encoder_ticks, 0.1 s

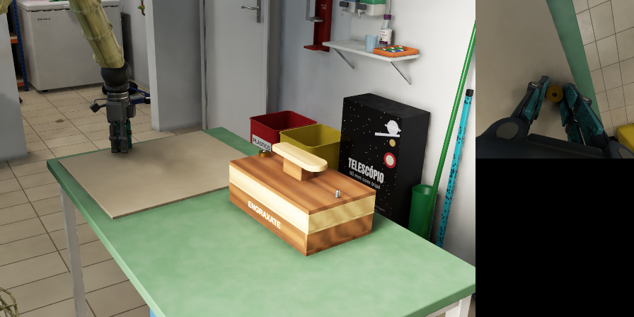R joints 139 -8 32 109 -28 -35 83, 624 90 29, -1 -1 -100, 49 87 -2, 32. Torso joints 527. Camera 291 -1533 633, 38 85 -37, 91 -41 0
3624,1962,2411,3292,1726,1646,2989,32,527

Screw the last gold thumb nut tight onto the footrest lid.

3625,1962,2411,3292,1726,1646,2989,18,527
